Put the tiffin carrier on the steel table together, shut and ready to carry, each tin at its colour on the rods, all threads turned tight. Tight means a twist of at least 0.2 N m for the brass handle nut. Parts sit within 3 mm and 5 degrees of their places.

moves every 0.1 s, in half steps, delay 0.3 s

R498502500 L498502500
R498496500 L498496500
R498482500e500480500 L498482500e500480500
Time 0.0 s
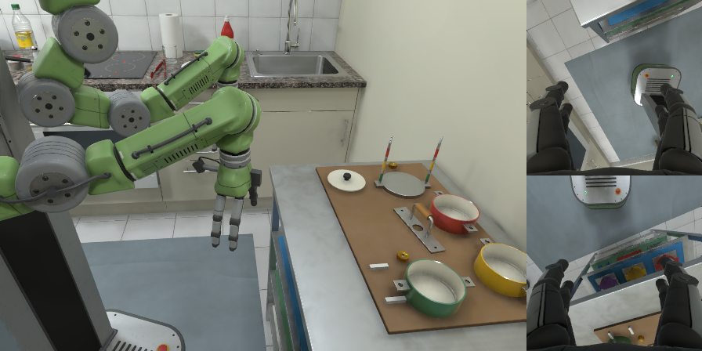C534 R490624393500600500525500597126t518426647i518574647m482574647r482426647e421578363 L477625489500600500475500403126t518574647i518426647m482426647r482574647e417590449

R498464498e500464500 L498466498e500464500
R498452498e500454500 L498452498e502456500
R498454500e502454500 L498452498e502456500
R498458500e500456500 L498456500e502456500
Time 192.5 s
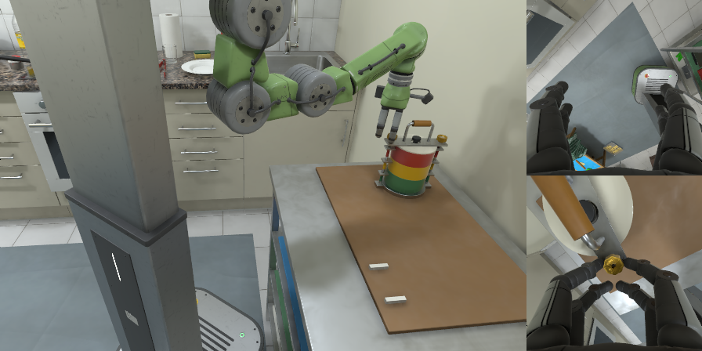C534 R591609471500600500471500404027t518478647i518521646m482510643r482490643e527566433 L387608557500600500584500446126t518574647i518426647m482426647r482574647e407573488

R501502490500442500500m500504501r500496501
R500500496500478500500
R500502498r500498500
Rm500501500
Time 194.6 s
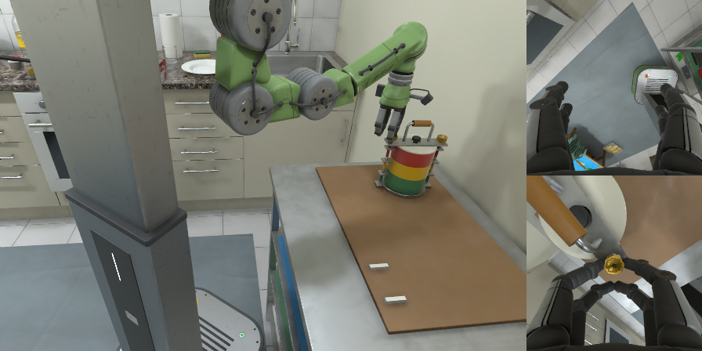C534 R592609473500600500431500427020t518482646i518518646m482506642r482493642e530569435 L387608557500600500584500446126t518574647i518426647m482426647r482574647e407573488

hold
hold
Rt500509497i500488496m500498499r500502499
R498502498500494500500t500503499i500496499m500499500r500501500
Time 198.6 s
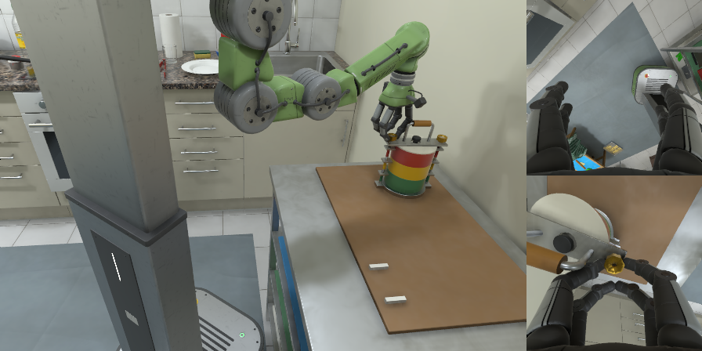C534 R594610474500600500410500457020t518482646i518519646m482508642r482494642e530569436 L387608557500600500584500446126t518574647i518426647m482426647r482574647e407573488

R496500498500492500500t500503499i500496499m500499500r500501500
R492500495500460500500t500499500i500501500m500501500r500499500
R489500491500424500500t500499500
R487502487500398500500t500498500i500502500m500502500r500498500
R490500483500386500500t500498500i500502500m500503500r500497500
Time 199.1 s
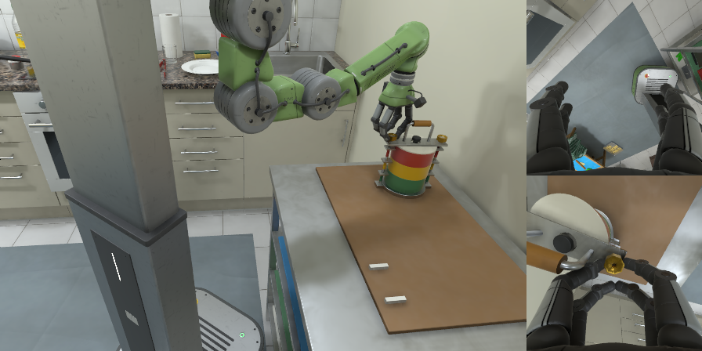C534 R593609474500600500412500452021t518481647i518519646m482508643r482494643e530568435 L387608557500600500584500446126t518574647i518426647m482426647r482574647e407573488

R494500481500382500500t500496499i500505499m500508501r500492501e489490489
R498500482500382500500i500504500m500510503r500488503e493504491
R500502482500390500500t500498500i500502500m500510503r500488503e497510492 Le500498500
R503502484500406500500m500508502r500490502
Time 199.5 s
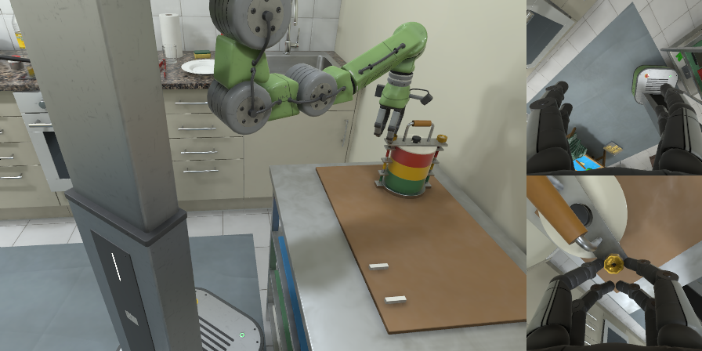C534 R591609471500600500469500405027t518478647i518522647m482510643r482492643e526565433 L387608557500600500584500446126t518574647i518426647m482426647r482574647e407573488

R503502490500442500500m500505501r500494501
Rm500503501
R498502498m500502501r500498501
hold
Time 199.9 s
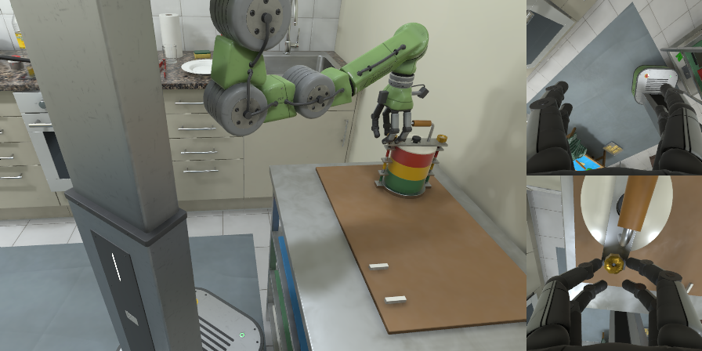C534 R591609468500600500541500409033t518476647i518524646m482521646r482479646e526565432 L387608557500600500584500446126t518574647i518426647m482426647r482574647e407573488

Rt500503500i500498500m500498500r500501501
Rt500505500i500496500m500495500r500505500
Rt500505500i500496500
Rt500505500i500496500m500495500r500505500
R498500500500502500500t500505500i500496500m500495500r500505500
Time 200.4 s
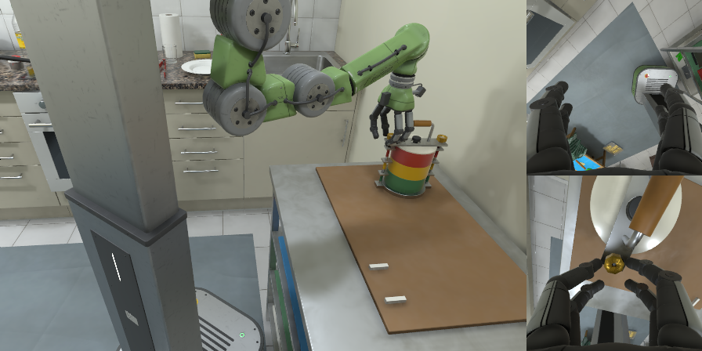C534 R591609468501600500545500411030t518477647i518523646m482523647r482477647e526565431 L387608557500600500584500446126t518574647i518426647m482426647r482574647e407573488

Rt500500499i500495500
R500502500500508500500t500504498i500495498m500496498r500504498
R498504504500540500500t500508497i500489496m500492496r500508496
R497504510500574500500t500512496i500485494m500488495r500512495
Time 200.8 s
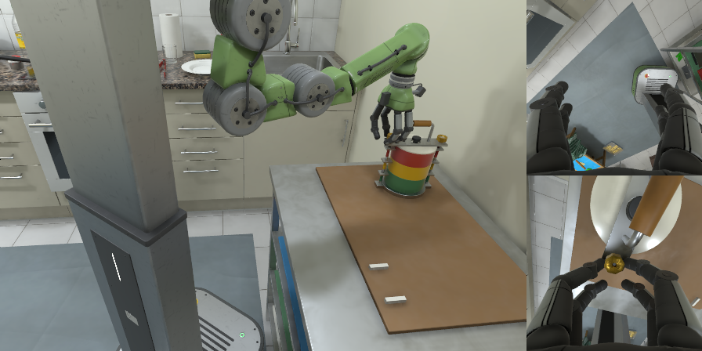C534 R591609468500600500544500410023t518482647i518521647m482517647r482483647e526565432 L387608557500600500584500446126t518574647i518426647m482426647r482574647e407573488

R499502514500600500500
R501502516502614500500
R505502516502620500500e511512511 Le500496500
R507502515500618500500e511498511
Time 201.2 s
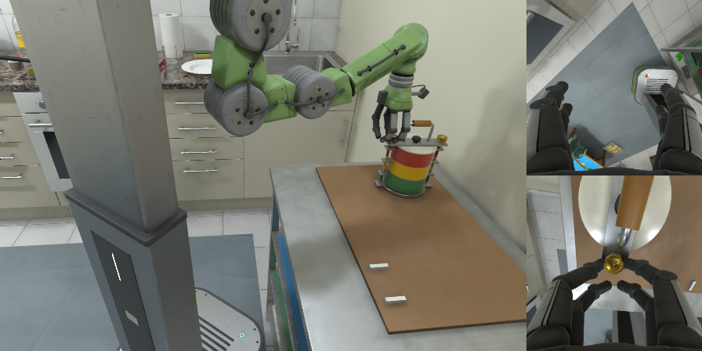C534 R591610469500600500517500402021t518482646i518519646m482509643r482490643e526567432 L387608557500600500584500446126t518574647i518426647m482426647r482574647e407573488

R509502511500610500500
R509502507500594500500e509498507
R506502503500556500500
R500502500500522500500
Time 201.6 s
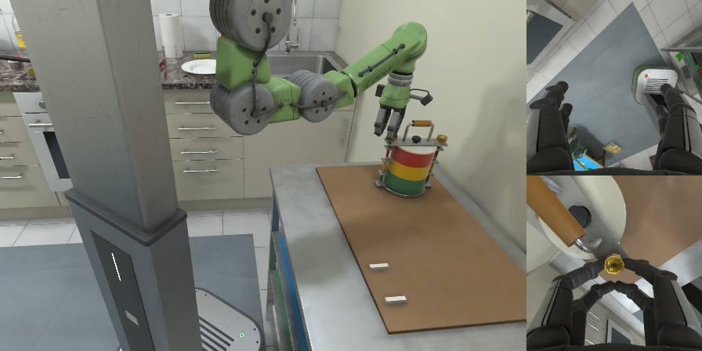C534 R592610473500600500430500428021t518482646i518519646m482506642r482493643e529570435 L387608557500600500584500446126t518574647i518426647m482426647r482574647e407572488

hold
hold
R498500498500498500500t500508497i500489496m500498499r500502499
R496500498500490500500t500503499i500496499m500499500r500501500
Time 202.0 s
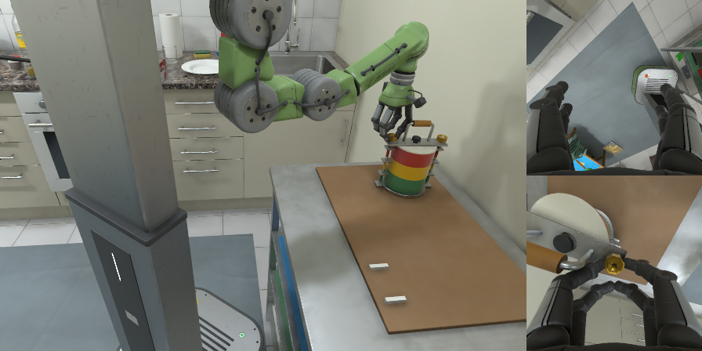C534 R594610474500600500410500457021t518482646i518519646m482506642r482493643e530569436 L387608557500600500584500446126t518574647i518426647m482426647r482574647e407572488

R492500495500454500500t500499500i500501500m500501500r500499500
R489500491500416500500t500499500
R487502485500392500500t500498500i500502500m500502500r500498500
R490502483500384500500t500498500i500502500m500503500r500497500
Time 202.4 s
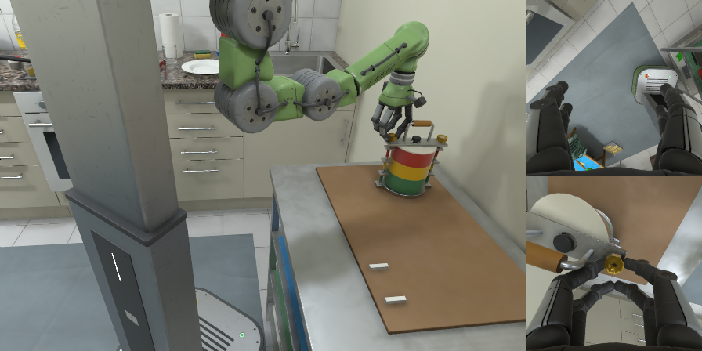C534 R593610474500600500413500451022t518481647i518519646m482507643r482493643e530568435 L387608557500600500584500446126t518574647i518426647m482426647r482574647e407572488

R494502481500382500500t500495500i500505500m500508501r500492501e489490489
R498500480500382500500t500496500m500512503r500489503e495498489
R502500480500386500500t500498500i500502500m500512503r500489503e499502492
R503502484500396500500i500499500r500491503e499498494
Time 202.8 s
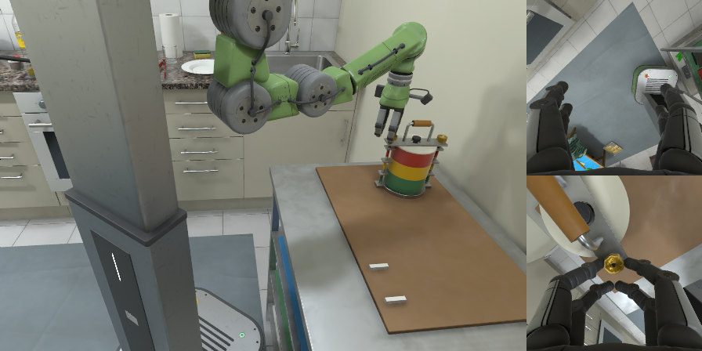C534 R591610472501600500463500407026t518479647i518522646m482508643r482491643e527566433 L387608557500600500584500446126t518574647i518426647m482426647r482574647e407572488

R503502490500436500500m500505501
R501502494500476500500m500503501
Rr500498500
hold
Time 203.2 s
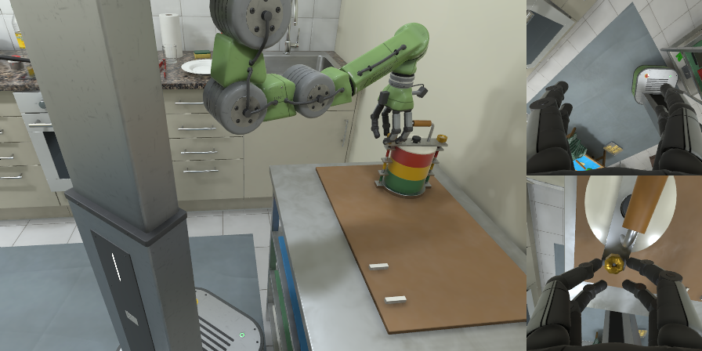C534 R591609468501600500549500413033t518476647i518525646m482521646r482479646e526565431 L387608557500600500584500446126t518574647i518426647m482426647r482574647e407572488

R500500500t500503500i500498500m500498500r500503500
Rt500506500i500496500m500495500r500505500
R500500498500502500500i500496500
Rt500506500i500496500m500495500r500505500
Rt500501500i500496500m500495500r500505500
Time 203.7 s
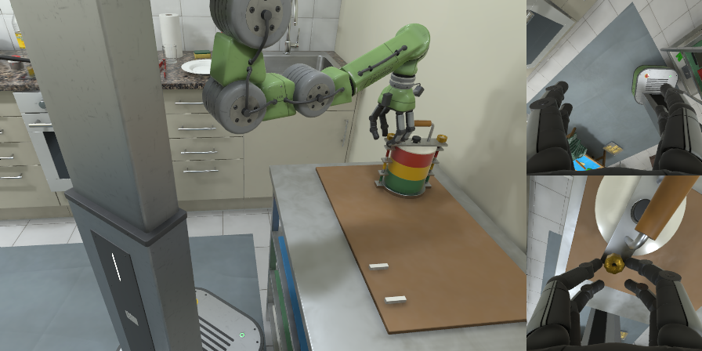C534 R592609468501600500553500415030t518477647i518523646m482522646r482478647e526565431 L387608557500600500584500446126t518574647i518426647m482426647r482574647e407572488

R498500498500502500500i500499500
R498502500500510500500t500505498i500495498m500496498r500504498
R497502506500544500500t500510496i500489496m500492496r500509496
R495502512500582500500t500513495i500485494m500488494r500512494
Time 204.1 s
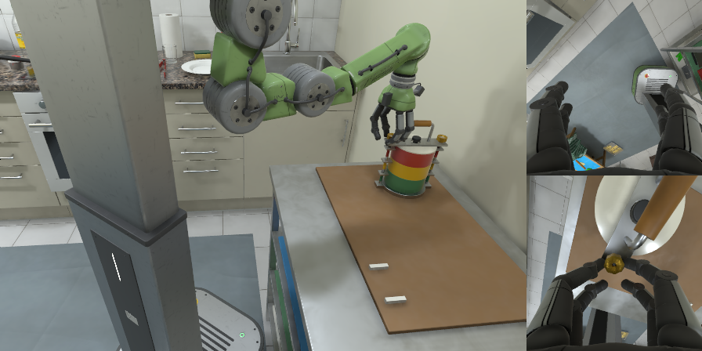C534 R592609468500600500552500415023t518481647i518520647m482516646r482484647e526565431 L387608557500600500584500446126t518574647i518426647m482426647r482574647e407572488

R497502514500608500500m500491496r500510496
R501502516500616500500i500485495m500494498
R505502516500620500500r500503499e511510511
R507502515500618500500e509500509
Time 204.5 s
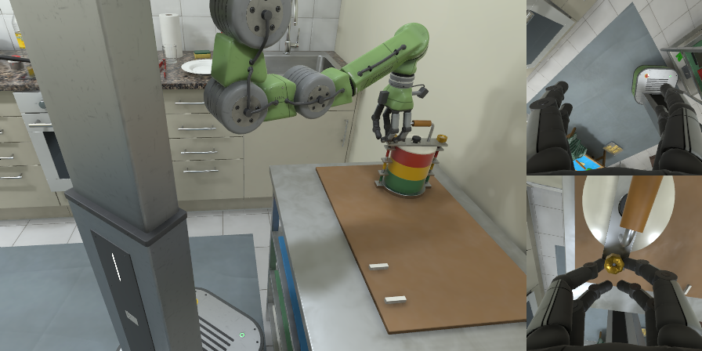C534 R591609470500600500513500401021t518482646i518519646m482507642r482493642e527568433 L387608557500600500584500446126t518574647i518426647m482426647r482574647e407572488

R509502511500614500500e509496509
R509502507500602500500e509500507
R506502503500564500500
hold
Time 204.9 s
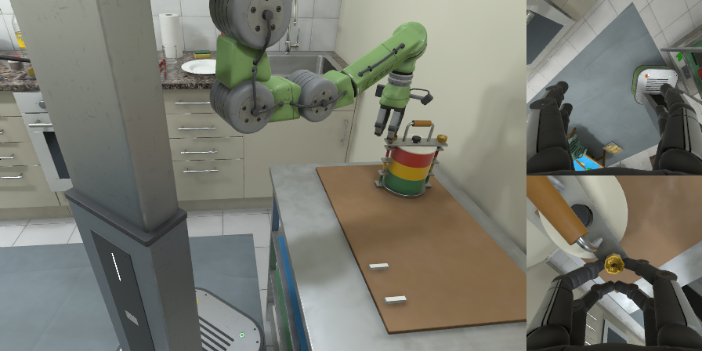C534 R592610473500600500441500419020t518482646i518519646m482507642r482494642e529569435 L387608557500600500584500446126t518574647i518426647m482426647r482574647e407572488

hold
R498502498
Rt500509497i500489496m500498499r500502499
R498500498t500503499i500496499m500499500r500501500
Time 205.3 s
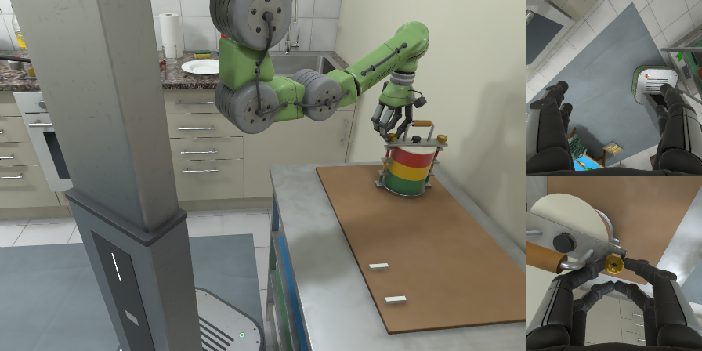C534 R594610474500600500410500456020t518482646i518519646m482507642r482494642e530569436 L387608557500600500584500446126t518574647i518426647m482426647r482574647e407572488

R498500498502492500500t500499500i500501500m500501500r500499500
R493500493502458500500t500499500i500501500r500499500
R489500489500418498500t500498500i500502500m500502500r500498500
R487502485500394498500t500498500i500502500m500503500r500497500
R489500485500384500500t500495500i500505500m500508501r500492501
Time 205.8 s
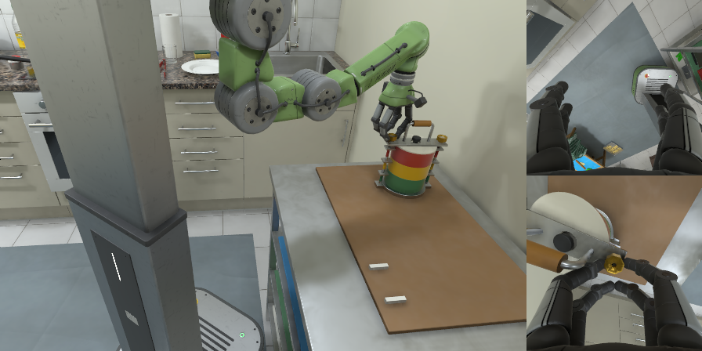C534 R593609474500600500413500451023t518481647i518520646m482507643r482493643e530569436 L387608557500600500584500446126t518574647i518426647m482426647r482574647e407572488

R494500481500382500500m500511503r500489503e489484489
R498502482500382500500t500498500i500502500m500511503r500489503e493496491
R500502482500386500500m500509502r500491502e497502494
R501502484500400500500i500499500m500506501r500494501e499500494
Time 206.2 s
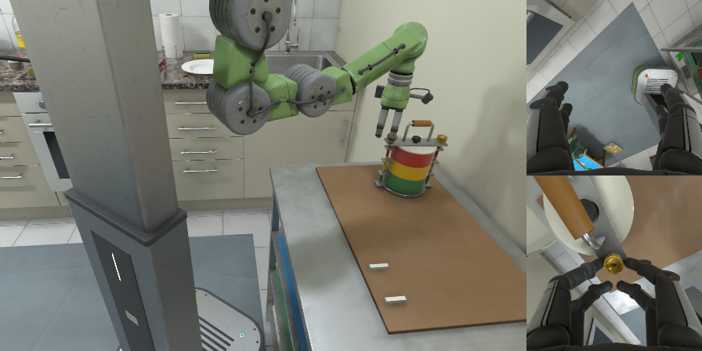C534 R591609471500600500483500401032t518476647i518524646m482514644r482486644e526565433 L387608557500600500584500446126t518574647i518426647m482426647r482574647e407572488

R503502490500438500500m500503501e500496498
Rt501501500m500502501r500498501
R500500498
hold
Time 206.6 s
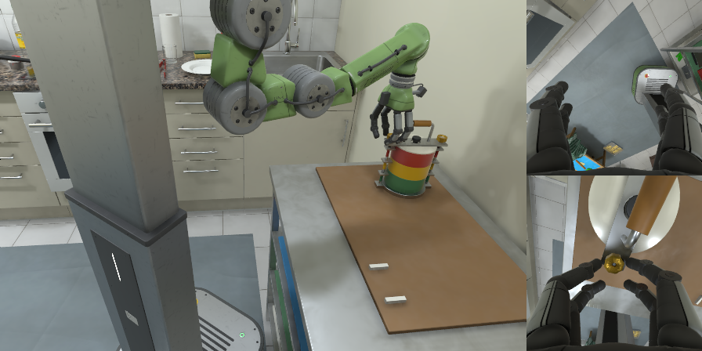C534 R591609468500600500549500413032t518475647i518524646m482523646r482477646e526565431 L387608557500600500584500446126t518574647i518426647m482426647r482574647e407572488

Rt500504499i500498500m500498500r500502500
Rt500506500i500495500m500495500r500505500
hold
Rt500505500i500495500m500495500r500505500
R500502498500502500500t500500499i500495500m500495500r500505500
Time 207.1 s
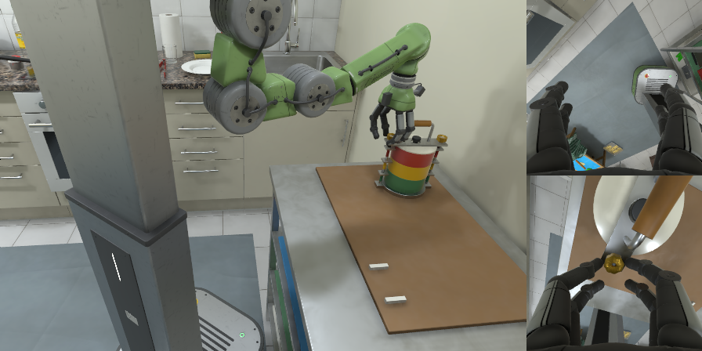C534 R592609468500600500550500413027t519479646i518522646m482522646r482478647e526565431 L387608557500600500584500446126t518574647i518426647m482426647r482574647e407572488

Rt500503499i500498499m500498499r500502499
R498502500500508500500t500507498i500492498m500494498r500506498
R497502506500542500500t500512496i500488495m500489495r500511495
R495504512500582500500t500512495i500485494m500488495r500512495
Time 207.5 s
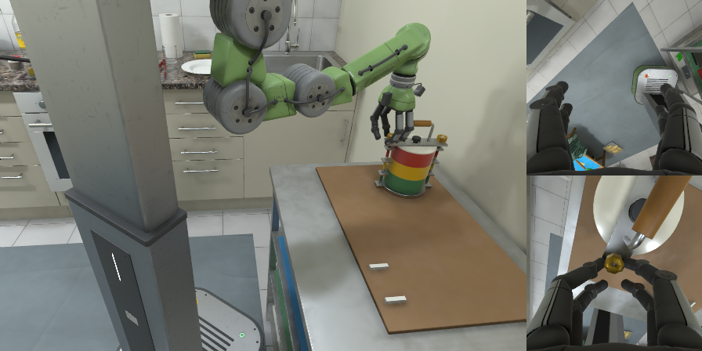C534 R592609468500600500549500413023t519480647i518519647m482517646r482483647e526565431 L387608557500600500584500446126t518574647i518426647m482426647r482574647e407572488

R497504514500606500500t500512495i500484494
R501502516500616500500t500512496m500496499
R505502516500620500500r500503500e511508511
R507502515500618500500e509498511
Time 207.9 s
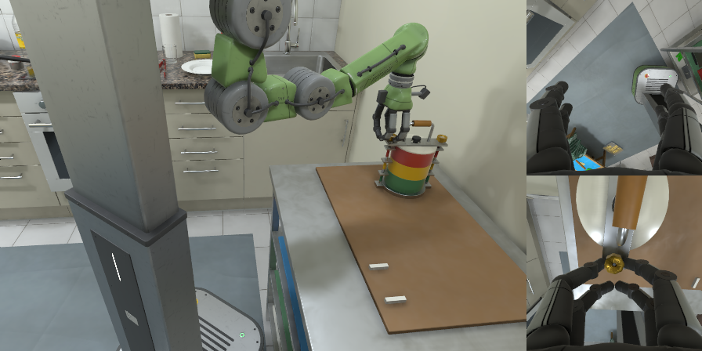C534 R591609470500600500501500400020t519482646i518519646m482507642r482493642e527568433 L387608557500600500584500446126t518574647i518426647m482426647r482574647e407572488

R509502511500612500500e511496509
R511502507500600500500
R506502503500562500500
hold
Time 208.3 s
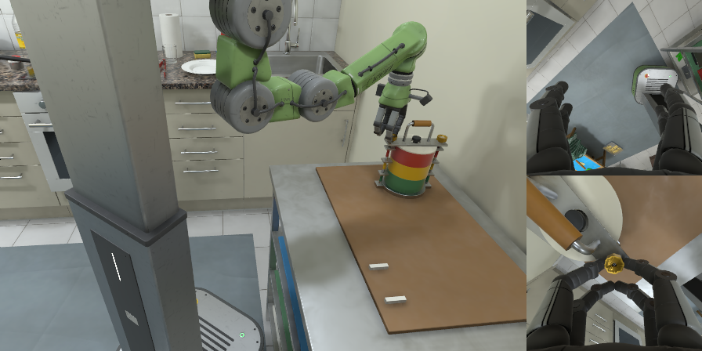C534 R593609474501600500425500434020t518482647i518519646m482507642r482494643e529569435 L387608557500600500584500446126t518574647i518426647m482426647r482574647e407572488

R498502498
R498502498502500500500
hold
hold
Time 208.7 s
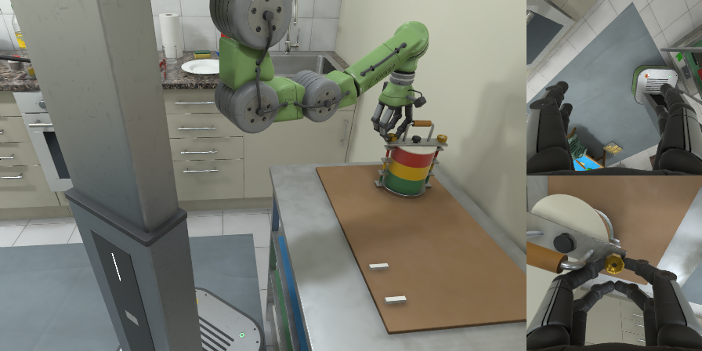C534 R594609474501600500410500457020t518482647i518519646m482507643r482494643e530570436 L387608557500600500584500446126t518574647i518426647m482426647r482574647e407572488

Rt500509497i500489496m500498499r500502499
R498500498500492500500t500503499i500496499m500499500r500501500
R492500495500460500500t500499500i500501500m500501500r500499500
R489502491500424500500t500499500i500501500r500498500
